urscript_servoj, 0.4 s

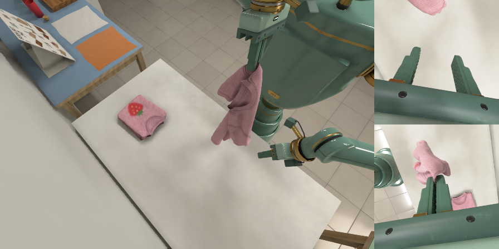R joints 132 21 -84 79 -103 119 -62, 450 -49 602, 21 24 -95, 98 -6 20, 3. L joints 97 47 -88 109 -109 85 -93, 473 141 315, 14 -34 -93, -74 58 -33, 49. Torso joints 400. Base. Camera 786 67 948, -28 -31 -91, -71 71 -2
servoj([2.3031, 0.3667, -1.4599, 1.3758, -1.7907, 2.0704, -1.0857]) # right
rq_move(249) # right
servoj([1.6946, 0.8203, -1.5410, 1.8938, -1.9105, 1.4821, -1.6260]) # left
rq_move(141) # left
set_torso([0.400])
set_base([0.000, 0.000, 0.0000])

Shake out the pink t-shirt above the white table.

servoj([2.3037, 0.3665, -1.4596, 1.3762, -1.7910, 2.0702, -1.0848]) # right
rq_move(247) # right
servoj([1.6153, 0.8977, -1.4637, 1.8907, -1.7811, 1.4401, -1.5343]) # left
rq_move(139) # left
set_base([0.000, 0.000, -0.0003])
